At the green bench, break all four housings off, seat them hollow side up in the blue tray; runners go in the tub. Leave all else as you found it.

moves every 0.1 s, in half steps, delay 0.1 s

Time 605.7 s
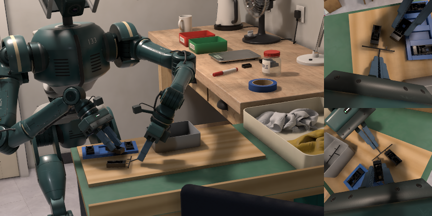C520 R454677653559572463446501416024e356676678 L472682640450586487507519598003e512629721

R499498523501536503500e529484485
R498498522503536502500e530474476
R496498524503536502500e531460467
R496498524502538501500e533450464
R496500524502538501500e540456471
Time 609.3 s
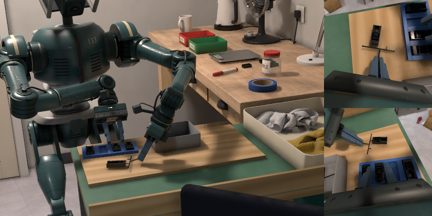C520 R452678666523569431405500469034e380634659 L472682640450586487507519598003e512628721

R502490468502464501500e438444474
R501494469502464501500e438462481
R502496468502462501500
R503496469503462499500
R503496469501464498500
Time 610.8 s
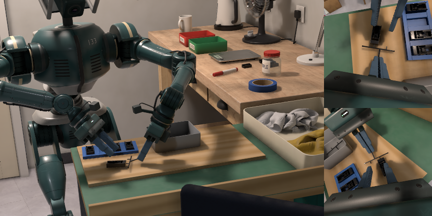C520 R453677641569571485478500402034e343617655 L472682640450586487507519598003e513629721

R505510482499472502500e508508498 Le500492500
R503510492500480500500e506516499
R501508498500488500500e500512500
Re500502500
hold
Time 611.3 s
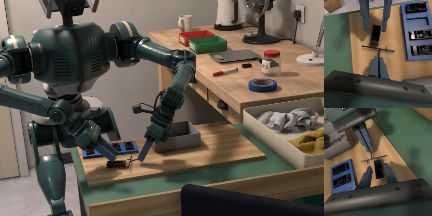C520 R454678637571571498497500400034e345618655 L472682640450586487507519598003e513628721

hold
R502504501494502501500
R505506503490504501500
R506506502
R503508499497502501500
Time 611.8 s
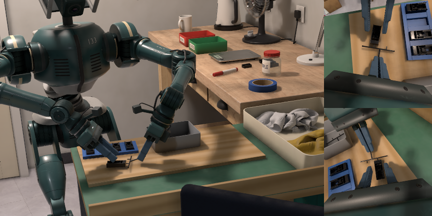C520 R455679638570571494496496400034e346617655 L472682640450586487507519598003e513628721

R503510499
R506512499
R506514499
R506512499
hold
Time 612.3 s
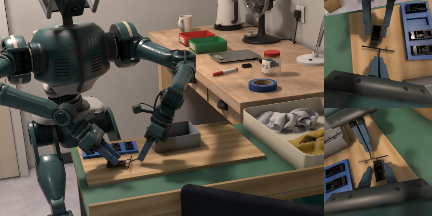C520 R456682637570571493495495400034e348617654 L472682640450586487507519598003e513628721

hold
R500500500500500500466
hold
hold
hold
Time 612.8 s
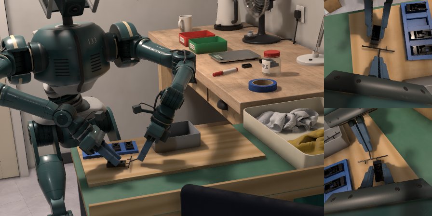C520 R456683637570571493495495400024e348618654 L472682640450586487507519598003e513628721

R500500500500498500500
R498498499500490500500
R497498498500484500500
R495500497499482502500
R492500497499484502500
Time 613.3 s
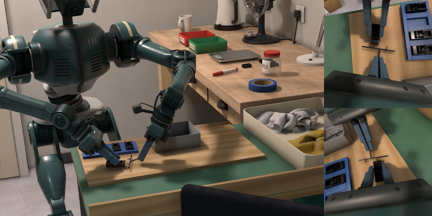C520 R456683637570571498503495400024e347620654 L472682640450586487507519598003e513628721

hold
R498498499500498500500
hold
hold
R497490501500504500500 L502480501500498500500
R492478505500510500500 L504456505500492500500
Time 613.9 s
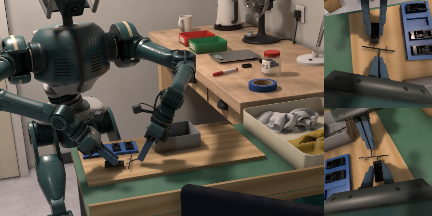C520 R455682637570572502508495400024e346622655 L472682640450586487507519598003e513627722

R491478511502522501500 L514434519500484500500
R494484517502532501500 L526424533500476500500
R492490523501536503500 L538430551502472501500
R491492525502536501500 L546446568502472501500
R491494525502536501500 L553464577501472498500
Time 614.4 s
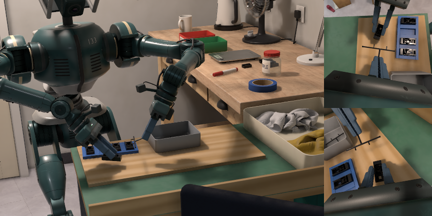C520 R453678640568572487487495401024e346611655 L477665647453586479490519598003e523619732

R492494523502538501500 L555476581501472498500
R490494522503538499500 L557490582502472501500
R490496522503538499500 L557502582502472501500
R489496524502538501500 L556518579502472501500
R490496527502536501500 L550530573502472501500
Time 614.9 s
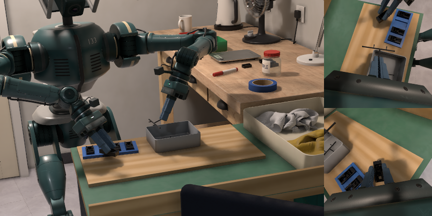C520 R450676647559573466454497411024e346614655 L493660669461586466464519591003e536616760

R490500527503536499500e531502496 L536536552501478498500
R489500524503536499500 L519536529501486498500
R488500526502536501500 L508524513
R487500527500536500500 L503508502500498500500
R487500527501536498500
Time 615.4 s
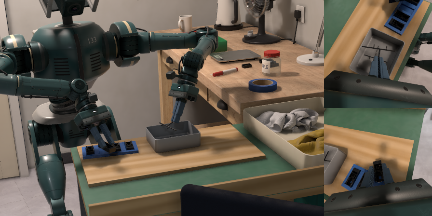C520 R447676655543574448424498435024e358617654 L501668681467586461448519584003e538619777

R487500527503538499500
R487502527502538501500
R487504527502536501500
R487508527503536499500e551510509
R486510525501534498500
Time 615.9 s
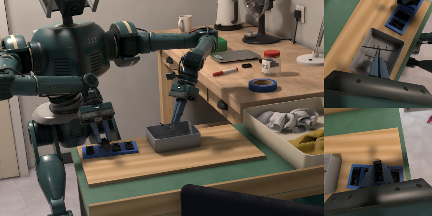C520 R443676663523575438406499465024e371621655 L501668681467586460448519584003e538619777

R492510516500526500500
R495510508500518500500e523502505
R498506503500510500500e515492503
Le500498500
hold
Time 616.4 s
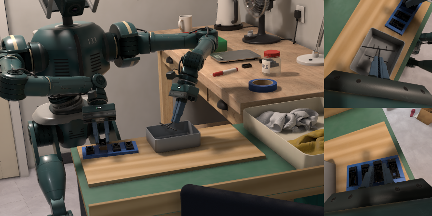C520 R441678666511575434401500483024e377622657 L501668681467586460448519584003e538620777

hold
hold
hold
R499506497 L500516500
R500514496 L500534500
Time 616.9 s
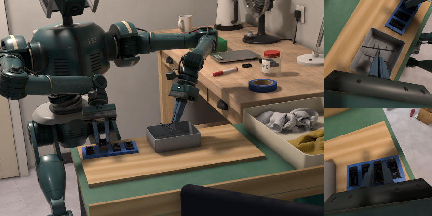C520 R441678666511575435401500483024e377621657 L501668681467586460448519584003e538619777

R502514497 L500546500
R501510498 L502546501
L502536501
R499504497496500500500e506492502 L500526500
R500506500489500498500e518486505 L500514500
